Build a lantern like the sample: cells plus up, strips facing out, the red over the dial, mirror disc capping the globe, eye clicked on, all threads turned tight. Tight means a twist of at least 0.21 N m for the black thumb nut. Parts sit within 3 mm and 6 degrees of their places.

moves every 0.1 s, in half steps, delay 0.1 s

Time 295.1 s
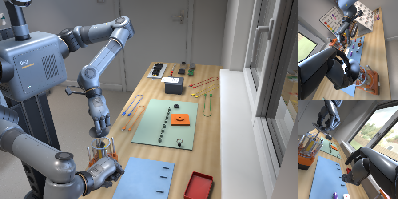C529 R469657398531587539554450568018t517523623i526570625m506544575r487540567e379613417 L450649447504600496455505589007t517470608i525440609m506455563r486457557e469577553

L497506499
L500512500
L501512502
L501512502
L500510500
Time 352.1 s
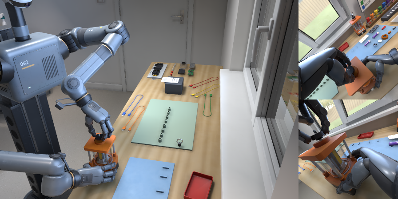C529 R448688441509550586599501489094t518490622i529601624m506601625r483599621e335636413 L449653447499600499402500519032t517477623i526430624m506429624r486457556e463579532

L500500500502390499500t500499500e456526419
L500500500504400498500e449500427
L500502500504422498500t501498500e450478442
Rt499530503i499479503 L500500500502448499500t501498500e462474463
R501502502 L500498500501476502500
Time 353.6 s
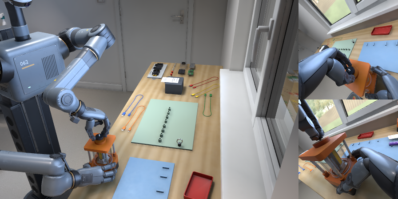C529 R448688441509550586599501489094t518490622i529601624m506601625r483599621e335636413 L449653447500600500419500441029t517479624i525434625m506434625r487460567e450576515

Lt501483496i499509497m500505497r500500497
Li499509498m500505497
Rt497529503i499479502 Lt501483496i499510498m500507497r500500497
Ri499479502 Lt502481495i499512497m500508497r500500497
Ri499479502 Lt502479494i499513496m500509496r500500497
Ri499479503 Lt502478494i499514496m500510496r500500497
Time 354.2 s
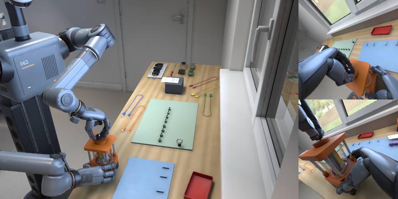C529 R448688441509550586599501489094t517490622i529601624m506601625r483599621e336636413 L449653447500600500419500441024t517476623i525434625m506435624r487460563e450577515

Lr500500497
L500500500500502500500
L500500500500522500500m500509497r500499497
L500500500500548500500
L501500502501576502500t503480494i499513496
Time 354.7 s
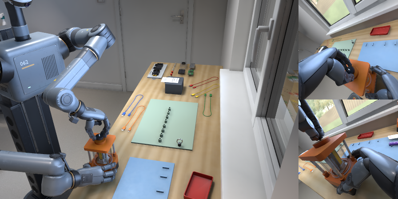C529 R448688441509550586599501489094t517490622i529601624m506601625r483599621e335636413 L449653447500600500416500446024t517475623i525435625m506436624r487460559e451576516

L501500502501596502500t503479494r500499499e536470560
L499502503499606503500t503476493i499515495m500510496
Ri499479502 L498502501499610503500t503474492i499516495m500511496r500498499e541478580
Ri499479502 L498502501499610503500t503473492
Ri499479502 L496502502499610503500t503474492e536494587
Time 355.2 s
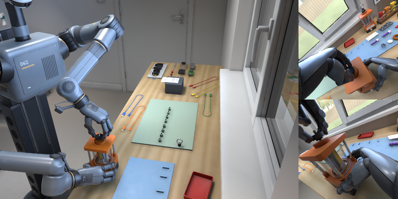C529 R448688441509550586599501489094t517490622i529601624m506601625r483599621e335636413 L449653447500600500404500529023t517475623i525435625m506436624r487458557e460570532

Ri499479503 L497502504499610503500t503475492
Ri499479503 L497502504501608502500t503477493e519496571
Ri499479503 L499504503501598502500
Ri499479502 L499504503500588504500t503478493i499515495m500510496e491466518
Ri499479502 L500504504500576504500e473444486
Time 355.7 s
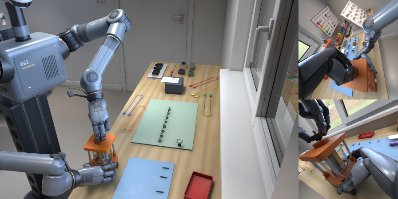C529 R448688441509550586599501489094t517490622i529601624m506601625r483599621e335636413 L449653447501600501472499596023t517475623i525434625m506435624r486457556e466568550

Ri499480502r500495501 L502504504499560503500t503479494e473452476
Ri499480503r500495501 L503504501500548500500e496496491
Ri499479503r500495501 L503504501500544500500e522546509
Ri499479503 L499502503501546502500t502480495i499514496m500509497e536578520
Ri499479503r500496501 L498502501503556501500t503479494e537604513
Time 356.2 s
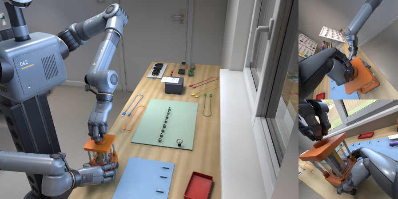C529 R448688441509550586599501489094t517490622i529601624m506601625r483599622e336636413 L449653447501600500527500596023t517475623i525435625m506435624r486457556e464564549

Ri499479502 L500504500502572499500t503478493m500510496e530628499
Ri499479502r500496500 L501502502500584500500
Ri499479502r500496500 L503502501501596502500
Ri499480503r500496500 L502502499503606501500
Ri499480503r500495501 L502502499500610500500e464536402
